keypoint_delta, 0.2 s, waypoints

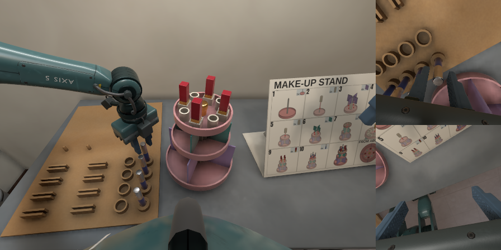R 351 178 191, 1 100 -1, 99 -1 -16, 110. L -134 401 315, 0 100 0, 64 0 77, 31. Base. Camera 498, 0 70 71, 100 0 0

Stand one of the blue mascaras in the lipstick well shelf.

R500500500 L500500500480500476520500524 B500500500
